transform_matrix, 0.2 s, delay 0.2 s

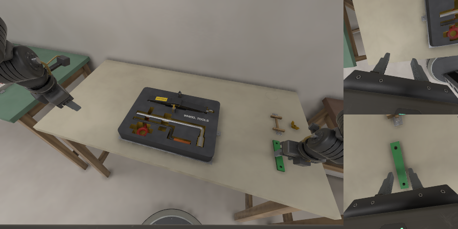R 376 -447 39, 29 -8 -95, -28 -96 0, 41. L 497 361 220, 37 6 -93, -61 -74 -29, 58. Base. Head 0 50. Camera 127 0 596, 64 0 -77, 0 -100 0
right matrix: 0.915 -0.284 0.286 0.376 -0.271 -0.959 -0.084 -0.447 0.298 -0.001 -0.955 0.039; gripper: 0.041
left matrix: 0.706 -0.606 0.367 0.497 -0.669 -0.741 0.063 0.361 0.234 -0.290 -0.928 0.220; gripper: 0.058
base: 0.000 0.000 0.000
head: 0.001 0.881

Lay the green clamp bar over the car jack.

right matrix: 0.915 -0.284 0.286 0.380 -0.271 -0.959 -0.084 -0.448 0.298 -0.001 -0.955 0.024
left matrix: 0.706 -0.606 0.367 0.497 -0.669 -0.741 0.064 0.361 0.233 -0.290 -0.928 0.220
